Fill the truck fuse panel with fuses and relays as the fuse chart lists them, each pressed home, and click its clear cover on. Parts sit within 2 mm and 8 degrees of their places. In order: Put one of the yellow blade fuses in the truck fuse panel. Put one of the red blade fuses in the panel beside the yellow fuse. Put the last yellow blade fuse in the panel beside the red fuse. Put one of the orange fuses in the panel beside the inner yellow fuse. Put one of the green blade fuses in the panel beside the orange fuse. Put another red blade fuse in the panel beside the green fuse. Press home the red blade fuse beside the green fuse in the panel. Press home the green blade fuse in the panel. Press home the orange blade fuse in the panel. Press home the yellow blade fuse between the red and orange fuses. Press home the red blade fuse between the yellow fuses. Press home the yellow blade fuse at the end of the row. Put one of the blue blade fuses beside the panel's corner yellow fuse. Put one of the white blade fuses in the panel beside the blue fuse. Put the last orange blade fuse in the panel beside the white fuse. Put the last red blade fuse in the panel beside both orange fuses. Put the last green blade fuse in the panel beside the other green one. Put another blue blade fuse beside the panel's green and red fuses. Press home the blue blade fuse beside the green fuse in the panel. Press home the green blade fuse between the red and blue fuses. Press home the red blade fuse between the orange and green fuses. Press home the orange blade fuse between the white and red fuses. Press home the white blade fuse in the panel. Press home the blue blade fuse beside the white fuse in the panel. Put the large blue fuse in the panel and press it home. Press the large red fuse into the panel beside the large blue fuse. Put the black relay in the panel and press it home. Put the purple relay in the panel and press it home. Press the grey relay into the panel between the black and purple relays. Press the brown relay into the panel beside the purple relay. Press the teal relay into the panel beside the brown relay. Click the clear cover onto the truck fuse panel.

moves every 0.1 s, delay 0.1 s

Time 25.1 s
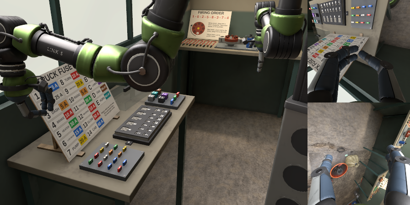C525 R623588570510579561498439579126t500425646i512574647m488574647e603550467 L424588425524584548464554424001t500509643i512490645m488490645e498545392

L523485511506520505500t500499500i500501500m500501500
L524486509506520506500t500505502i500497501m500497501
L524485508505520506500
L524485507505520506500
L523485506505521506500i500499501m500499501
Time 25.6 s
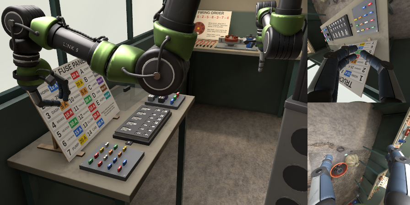C525 R624588569511578561499439579126t500425646i512574647m488574647e602550466 L433581429531583546439555443007t500512645i512488646m488488646e506547391

L523485506505521507500
L523485505504521507500
L523485504504520507500
L523485503503520507500
L523485502503520508500
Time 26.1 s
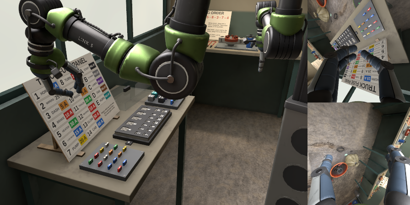C525 R624588569511578561499439579126t500425646i512574647m488574647e602550466 L443575432536584541420550468008t500513645i512488647m488488647e513549390

L522485501503520508500
L522485501503520509500
L522485501503520509500
L521484500503520509500
L521484499503519509500
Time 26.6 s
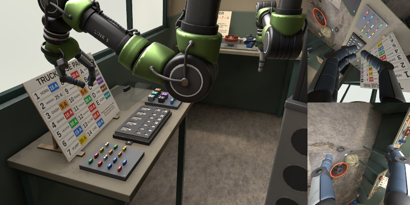C525 R624588569511578561499439579126t500425646i512574647m488574647e602550466 L452569433536587533408540495008t500513645i512488647m488488647e521549388

L518486499502517509500
L515488499502514507500
L510492499501510505500
hold
hold
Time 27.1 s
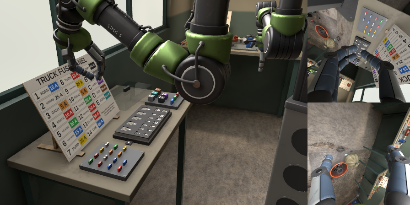C525 R624588569511578561499439579126t500425646i512574647m488574647e602550466 L459564433533590528406529516008t500513645i512488647m488488647e527550385

hold
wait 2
L501499498
R502499498 L502499498
hold
L501499498
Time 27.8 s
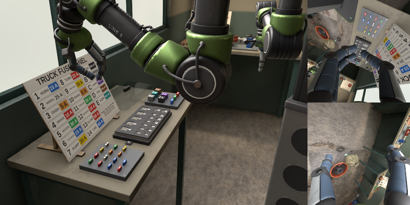C525 R624588569511578561499439579126t500425646i512574647m488574647e602550466 L459564432533590527406529517008t500513645i512488647m488488647e527550385

hold
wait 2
B500499501
B503493508
B509481520
B514469534
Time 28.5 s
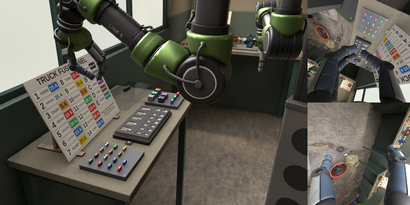C525 R623587570511578561498438579126t500425646i512574647m488574647e602550467 L459564432533590528406529516008t500513645i512488647m488488647e528550386

B519459545
B523451552
B526446557
B527445560
B526447559
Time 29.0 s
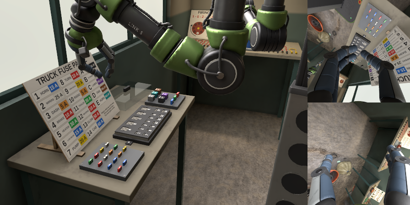C525 R603588601500578562484439577126t500425646i512574647m488574647e599550495 L465564436527590533404529499008t500513645i512488647m488488647e540550402

B523452554
B520460546
B515469535
B509480522
B504491509
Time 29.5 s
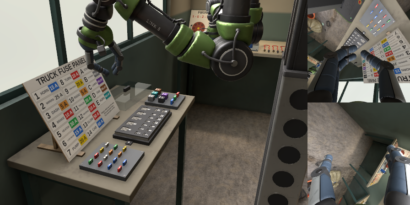C525 R573588628488579561470439573126t500425646i512574647m488574647e590550523 L469564441521590537406529481008t500513645i512488647m488488647e549550421

hold
R501497496
hold
hold
hold
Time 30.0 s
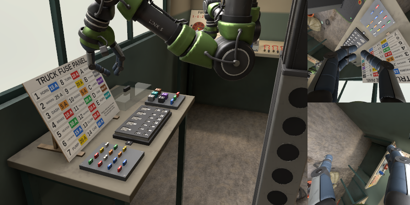C525 R571587629487578561469438572126t500425646i512574647m488574647e589550525 L469564440520590538406529480008t500513645i512488647m488488647e550550423

hold
hold
hold
hold
hold
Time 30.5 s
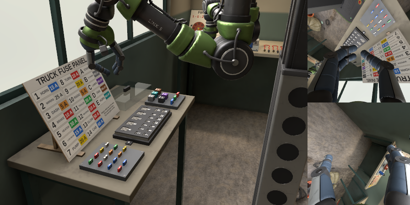C525 R570588630487578561469439573126t500425646i512574647m488574647e589550526 L469564441520590538406529480008t500513645i512488647m488488647e550550423

hold
hold
R501500500
R501502500 L501502499
R502506499e500507500 L502506499e500507500
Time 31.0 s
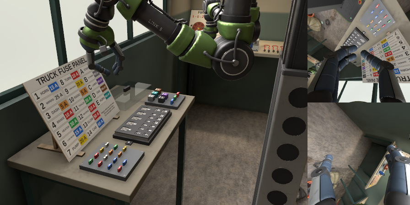C525 R570588629487578561469439573126t500425646i512574647m488574647e589550526 L469564441520590538406529480008t500513645i512488647m488488647e550550423

R501512499e500514500 L502512499e500514500
R501518499e500521500 L501518499e499521500
R500523499e500524500 L501524499e500524500
R501529499e500526499 L501529499e502526500
R501532499e500527499 L501533500e503527500
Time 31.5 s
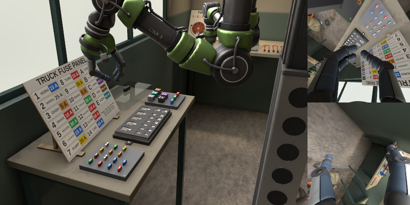C525 R570593629487578561469439573126t500425646i512574647m488574647e589555526 L469570440520590538406529480008t500513645i512488647m488488647e550555423

R501530499e500527499 L501530500e502527500
R501527499e500527500 L501528499e501527500
R501526499e500527500 L501526499e500527500
R501526500e500527500 L501526499e500527500
R501527500e500527500 L501527499e500527500
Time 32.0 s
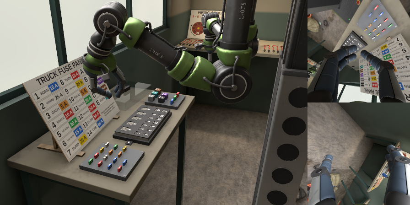C525 R570606629487578561469439573126t500425646i512574647m488574647e589567525 L469583440520590538406529480008t500513645i512488647m488488647e551567423

R501527500e500527500 L501527499e500527500
R501526499e500527500 L501526499e500527500
R501526499e500527500 L501526499e500527500
R501527499e500527500 L501526499e500527500
R501526499e500527500 L501526499e500527500
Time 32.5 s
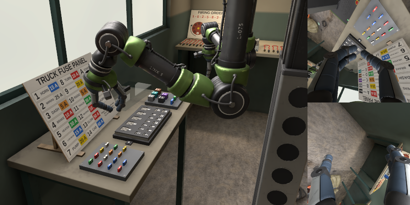C525 R570618629487578561469439573126t500425646i512574647m488574647e589578525 L469594440520590538406529480008t500513645i512488647m488488647e551578423

R501525499e500527500 L501526500e500527500
R501525499e500527500 L501526500e500527500
R501527500e500527500 L501527500e500527500
R501526500e500527500 L501526499e500527500
R501526500e500527500 L501526499e500527500
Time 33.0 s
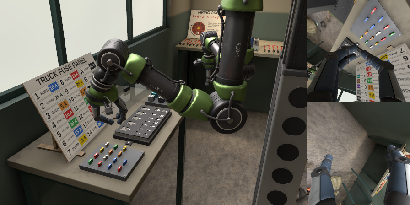C525 R570629629487578561469439573126t500425646i512574647m488574647e589590525 L469606441520590538406529480008t500513645i512488647m488488647e551590423

R501526499e500527500 L501526499e500527500
R501526499e500527500 L501526499e500527500
R501526499e500527500 L501526499e500527500
R501523499e500527500 L501523499e498527500
R501519499e500526501 L501519500e496526500
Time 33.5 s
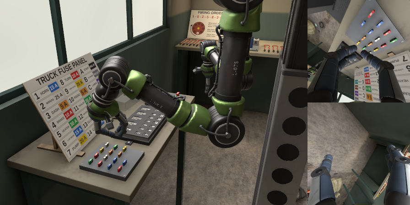C525 R571641629487578561469439573126t500425646i512574647m488574647e589601525 L469617440520590538406529480008t500513645i512488647m488488647e551601423

R500513500e500519501 L501513500e497519500
R500507500e500511501 Le498511500
L501503499
hold
hold
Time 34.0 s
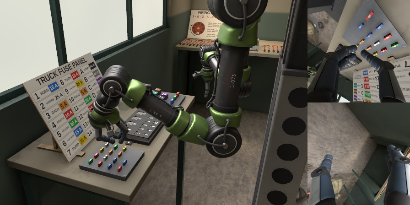C525 R570646629487578561469439573126t500425646i512574647m488574647e589609526 L469623441520590538406529480008t500513645i512488647m488488647e550609423

hold
L500495499
L501489501
L504485510
L507485520
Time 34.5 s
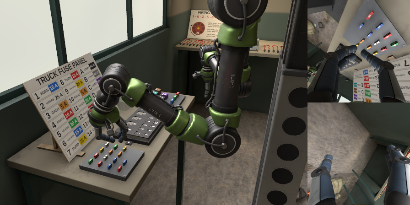C525 R570646629487578561469439573126t500425646i512574647m488574647e589609526 L469621441520590538406529480008t500513645i512488647m488488647e549609423

L511492531
L512500536
L510512529
L506521517
L503528507
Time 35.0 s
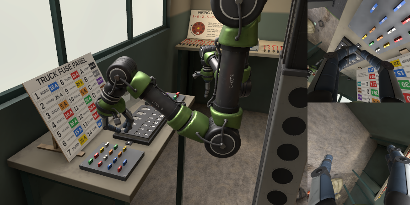C525 R570647629487578561469439573126t500425646i512574647m488574647e589609526 L473620453520591537406529480008t500513645i512488647m488488647e551609423

L501530502
L501531500
L501530499
L501526499
L501520499
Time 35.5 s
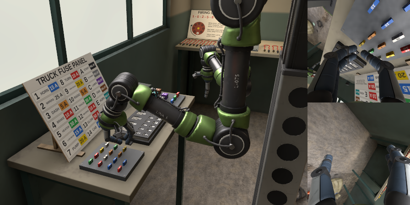C525 R570646629487578561469439573126t500425646i512574647m488574647e589609526 L473633454521590538407530480008t500513645i512488647m488488647e557608421

L501512499
L501506499
hold
hold
hold
L502501499t500498500i500502500m500502500
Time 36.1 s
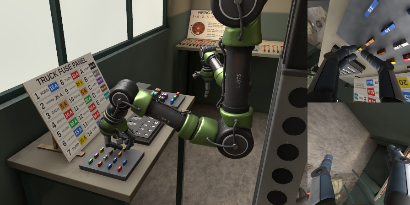C525 R570647629487578561469439573126t500425646i512574647m488574647e589609526 L473637454520590538406529480008t500513645i512488647m488488647e559608421

L502502499t500497499i500503499m500503499
L502502499t500498500i500503500m500503500
Lt500496500i500505500m500505500
Lt500497501
Lt500496500i500505500m500505500
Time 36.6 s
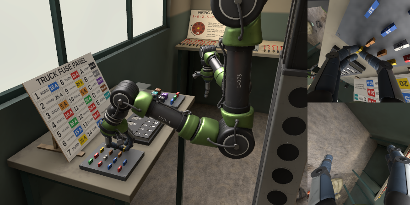C525 R570647629487578561469439573126t500425646i512574647m488574647e589609526 L474638454520590538406529480001t500510645i512492647m488492647e560608421

Lt500496498i500504498m500503498
Lt500488494i500510495m500509496
Lt500481488i500517491m500514492
Lt500480488i500518490m500514492
Li500520490
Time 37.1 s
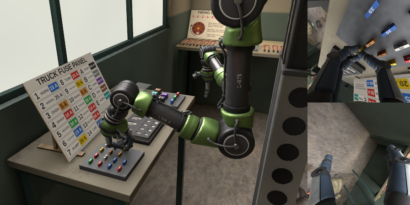C525 R570647629487578561469439573126t500425646i512574647m488574647e589609526 L474638454520590538406529480000t500505643i512493646m488499644e560608421

Lt500483490m500511494
Lt500483491
hold
hold
hold
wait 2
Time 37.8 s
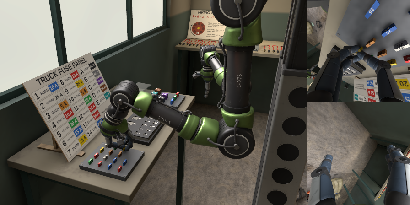C525 R570647629487578561469439573126t500425646i512574647m488574647e589609526 L474638454520590538406529480000t500505643i512493646m488500643e560608421

L500500500
hold
hold
L500497500
L500494500
L500490500
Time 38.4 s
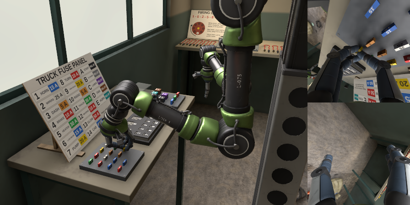C525 R570647629487578561469439573126t500425646i512574647m488574647e589609526 L474638454520590538407529480000t500505643i512493646m488500643e560608421

L501487500
L504484504i500521489
L508482509
L514485519499499497500
L520490529498498494500
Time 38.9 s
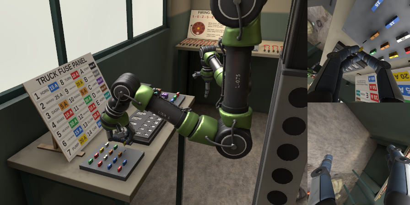C525 R570647629487578561469439573126t500425646i512574647m488574647e589609526 L475632456520590538406529480000t500505643i512493646m488500643e558608421

L526496538498497491500
L530499542497497490500
L529501540497497491500
L524502534498497492500
L517505524499498495500
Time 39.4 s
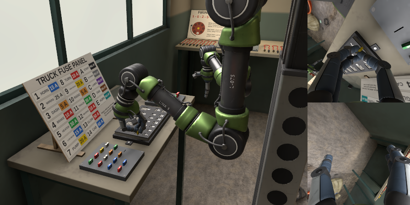C525 R570647629487578561469439573126t500425646i512574647m488574647e589609526 L486631472529589535411539475000t500505643i512493646m488500643e555608420

L510508513
L505507505t500484492
hold
hold
hold
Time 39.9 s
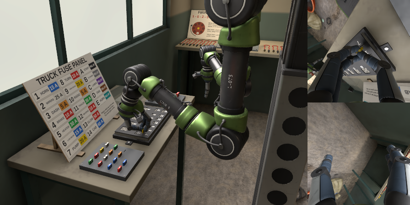C525 R570647629487578561469439573126t500425646i512574647m488574647e589609526 L489633477532588535413542473000t500505643i512493646m488500643e554609420

L501500500499498498500
L501501500497497496500
L501503499497497496500
L501505499499498498500
L501505499502499504500
L501505499504500509500
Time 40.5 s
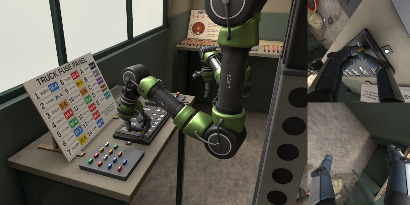C525 R570647629487578561469439573126t500425646i512574647m488574647e589609526 L489634477534588533416544469000t500505643i512493646m488500643e553609421

L501506498505500513500i500522488
L501506499505500514500
L500506499504500511500
hold
hold
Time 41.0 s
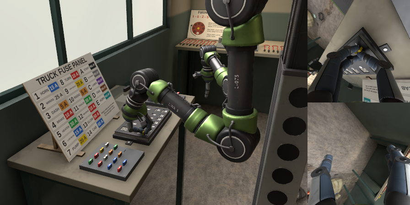C525 R571646629487578561469439573126t500425646i512574647m488574647e589609525 L490635477521590539410533472000t500504643i512493646m488500643e561608415

hold
hold
L501502500502500504500t500493497i500512495m500506498
L502499499503500508500t500501500i500501500m500501500
L503499499504500511500t500501500i500499500m500499500
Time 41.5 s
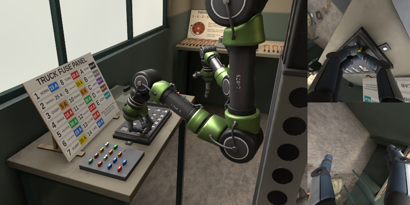C525 R571647629487578561469439573126t500425646i512574647m488574647e589609525 L489635477518590540409531472000t500504643i512492646m488499644e563607414

L503499499505500511500t500502499i500498500m500498499
L502499499504500510500t500503500i500497500m500496500
L502497499503500508500t500506500i500494500m500492500
L501492499t500508501i500493500m500491502
L500486498501500502500t500504501i500498500m500494502
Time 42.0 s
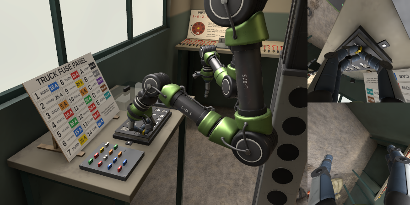C525 R570646629487578561469439573126t500425646i512574647m488574647e589609526 L490635477506589544406519473001t500510644i512488646m488495644e570605408

L492482493t500501501i500501500
L483481485500501498500m500498501
L469486474499502497500t500500501i500502501
L458492465498503496500m500499501
L450497459497503495500
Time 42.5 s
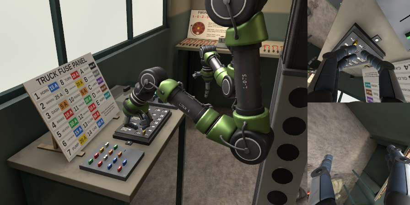C525 R571646629487578561469439573126t500425646i512574647m488574647e589609526 L485628473506589545405519474009t500514645i512487646m488488646e568606412

L447499456497504495500
L446499455497504495500
L447500455497504495500
L451501459497503495500
L458504464497503496500
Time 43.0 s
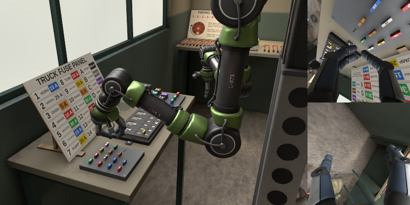C525 R570647629487578561469439573126t500425646i512574647m488574647e589609526 L463628455516590541406526479009t500514646i512487647m488488647e548609423

L470512474
L482520484498501499500
L492524492
L498521497
L500514499
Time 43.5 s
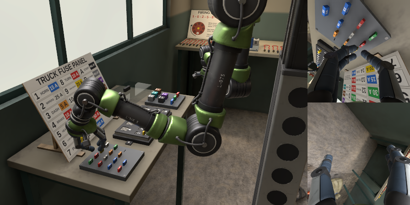C525 R570646629487578561469439573126t500425646i512574647m488574647e589609525 L450634444521590538406530481009t500514646i512487647m488488647e536608423

hold
hold
hold
hold
L502501499t500499500i500501500
L502503498t500496499i500504499m500503499
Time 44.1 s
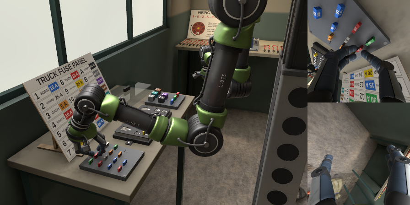C525 R570647629487578561469439573126t500425646i512574647m488574647e589609525 L450637444520590538406529480009t500514646i512487647m488488647e538608423

Lt500497500i500504500m500503500
Lt500495500i500505500m500505500
Li500505500
Lt500496500i500505500m500505500
Lt500495497i500505497m500504498
